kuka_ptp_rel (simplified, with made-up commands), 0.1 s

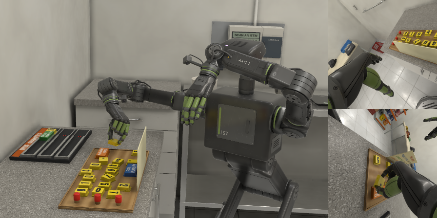R joints 101 96 -84 110 123 -75 -79, 373 -389 60, 39 -5 -92, 5 100 -3, 17, tips 15 24 124, 16 70 125, 7 43 65, -10 41 58, -21 41 53. L joints 128 16 -83 95 92 -97 79, 426 -9 238, 0 0 -100, -100 0 0, 96, tips 15 12 123, 21 -106 124, 4 -106 125, -13 -107 122, -28 -104 102. Torso joints 278. Base. Camera 1713 714 671, -81 -53 -27, -55 83 3

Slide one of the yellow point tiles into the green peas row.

R: PTP_REL {A1 3.20, A2 2.46, A3 -2.39, A4 1.11, A5 -5.76, A6 1.25, A7 7.91}
R: GRIP(2.2)
R: SET_middle({middle_x 0.0, middle_y 1.0, middle_z -1.5})
R: SET_ring({ring_x -1.0, ring_y 0.7, ring_z -0.3})
R: SET_little({little_x -0.3, little_y 0.9, little_z -1.8})
L: PTP_REL {A1 -0.24, A2 0.11, A3 -0.14, A4 0.50, A5 -0.18, A6 0.19, A7 0.35}
SET_torso({t1 3.0})
